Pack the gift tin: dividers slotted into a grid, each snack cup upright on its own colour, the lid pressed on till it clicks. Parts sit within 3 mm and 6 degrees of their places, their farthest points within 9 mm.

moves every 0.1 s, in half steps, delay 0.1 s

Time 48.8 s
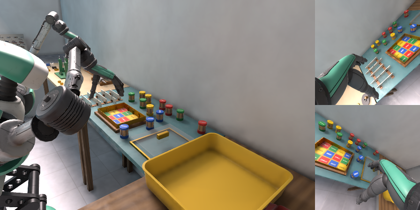C524 R453582456500600500590500544096t515488623i521606624m504606625r487607622l472604602e449560366 L394562549500600500410500456096t515512623i521394624m504394625r487393622l472396602e318579545

hold
B502498502
B508492506
R501500498 B517485512
L507500498 B524479517
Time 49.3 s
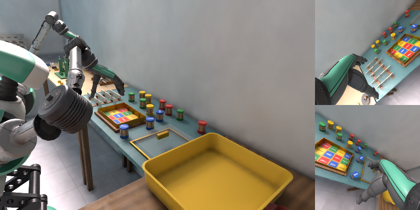C524 R454581457501600500589499545096t515488623i521606624m504606625r487607622l472604602e451559366 L394562549501600500411501454096t515512623i521394624m504394625r487393622l472396602e319579544

B529474521
B532471523
B533471524
B531473523
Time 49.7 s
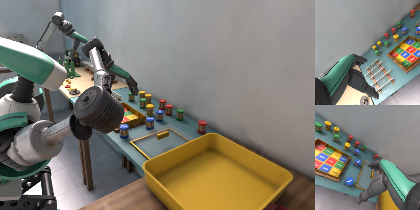C524 R469582460500600500586500551096t515488623i521606624m504606625r487607622l472604602e470560369 L403562548500600500414500449096t515512623i521394624m504394625r487393622l472396602e327580539

B527476520
B521481515
B513488510
B505495504
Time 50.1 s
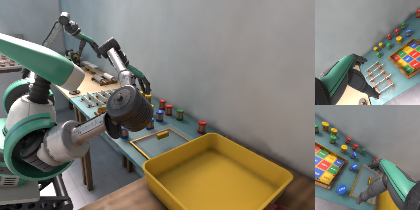C524 R482582464500600500583500556096t515488623i521606624m504606625r487607622l472604602e489560374 L410562548500600500417500444096t515512623i521394624m504394625r487393622l472396602e336579534

hold
hold
hold
hold
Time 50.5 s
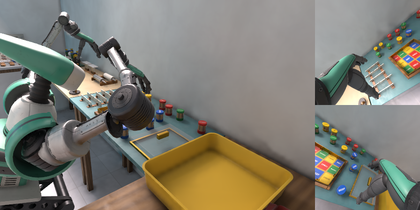C524 R480582464500600500583500556096t515488623i521606624m504606625r487607622l472604602e489559374 L409562548500600500417500444096t515512623i521394624m504394625r487393622l472396602e335579534

hold
Lr500502500
Li501500500m501500500r500520501l501508504
Li502500500r501552487l503537506
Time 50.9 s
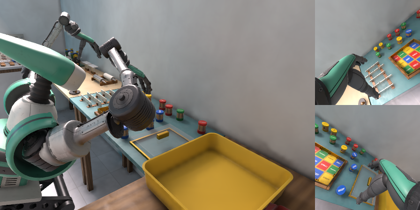C524 R481582464500600500583500556096t515488623i521606624m504606625r487607622l472604602e489560374 L410562548500600500417500444096t515512623i521394624m504394625r487399622l472397603e336579534

Li502500500m502500500r502562458l507561486
Lr502542447l506554460
Lr502515460l505527455
Lr501502486l501504473
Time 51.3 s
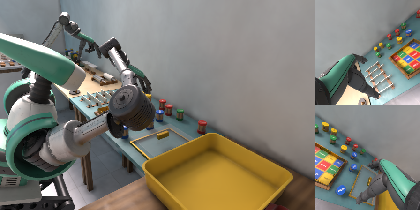C524 R481582464500600500583500556096t515488623i521606624m504606625r487607622l472604602e489560374 L410562548500600500417500444096t515512623i523394624m506394625r489460576l479461579e336579534

Lr500500498l500500491
R501498498 L500500500t500498501i501506501m500503500r500500497l500500495
R508500491500502500500 L499510504t500492501i501511501m500508500
R517502480500504500500 L498526509t500489501i500514501m500512500
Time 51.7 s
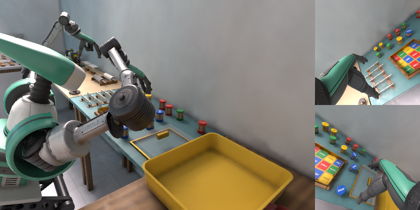C524 R482582463500600500583500555096t515488623i521606624m504606625r487607622l472604602e490560373 L410563549500600500417500444095t515509624i524401625m506397625r490460567l479461560e335580534

R533504463500508500500 L494550516500498500500t500488501i500512500m500512500
R549506447500510500500 L492570525500496500500t500488500i500511500m500512500
R562508432500514500500 L492588532500496500500t500488500i500511500m500512500
R570508425500516500500 L491598536500496500500t500488500i500512500m500512500
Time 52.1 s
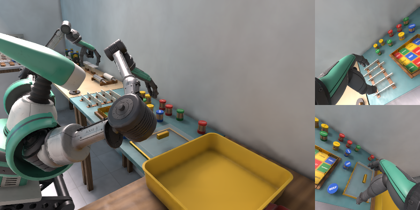C524 R491583452500600500587500549096t515488623i521606624m504606625r487607622l472604602e491565362 L408578554500600500419500442065t515494624i524416626m506413625r490460566l479461560e329589532

R572508422500516500500e493530430 L491602536500496500500t500488500i500512500m500512500
R572508422498516499500e489530431 L491602536502494501500t500489500i500512500m500512500
R572506422498516499500e489532439 L492602535t500490500i500513500m500512500e459534471
R572508422500516500500e486534442 L493602530500496500500t500491500i500506500m500512500
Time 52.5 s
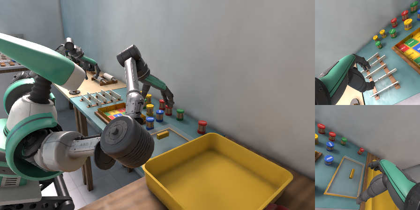C524 R505585437500600500592500539096t515488623i521606624m504606625r487607622l472604602e490570351 L407598561500600500420500439039t515482625i524429626m506426625r490460566l479461560e322598529

R572508422500516500500 L494592523t500490500i500505500m500505500
R571510421498516499500 L496584515t500496500m500505500
R572508422498516499500 L498560509t500496500
R572508422498516499500 L499536502t500498499i500503499m500502499
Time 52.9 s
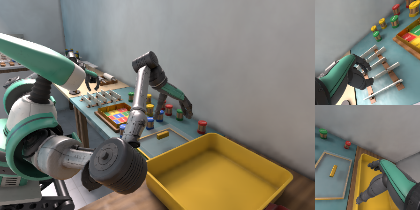C524 R523587418500600500596500527096t515488623i521606624m504606625r487607622l472604602e485579337 L406618566500600499421500438022t515473625i524436626m506436626r490460566l479461560e314603522

R572508422498516499500 L500516500t500491497i499505498m500504498r500499498l500499498
R572508422500516500500 Lt500498500i500501500m500501500r500499500l500499500
R571510424500516500500 Lt500495499i500502500m500503500r500500499l500500499
R571508424498516499500 Lt501492498i500504499m500504499r500500497l501500498
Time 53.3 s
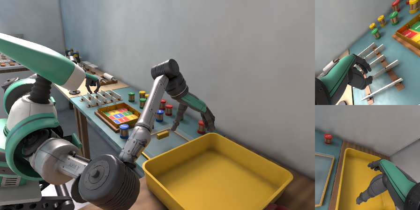C524 R537589403499600500599501516096t515488623i521606624m504606625r487607622l472604602e483583332 L406621566500600500421500438015t515468623i523439625m506438625r490459565l478461559e313604521

R564508429498514499500 Lt500502501i500498501m500499501r500500501l501500501
R555508439500510500500 Li500496501m500497501
R540506458 Lr500500502l500500502
R522504477
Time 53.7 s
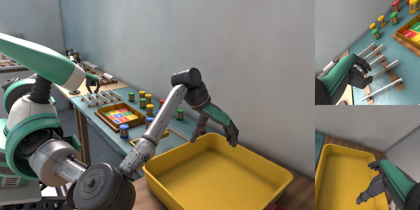C524 R551591388499600500600501508096t515488623i521606624m504606625r487607622l472604602e481587329 L406620566500600500421500438017t515469624i524437626m506437625r490460566l479461560e313604521

R509500489500500497500
hold
hold
hold
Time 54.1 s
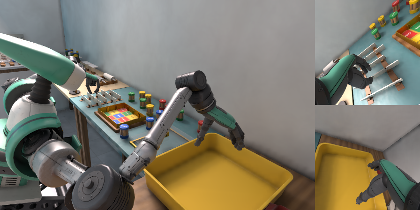C524 R552591386500600500600500508096t515488623i521606624m504606625r487607622l472604602e481587329 L406620566500600500421500438018t515470625i524437626m506437625r490460566l479461560e313604521

hold
hold
R499498502 L498498499
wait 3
L499508502
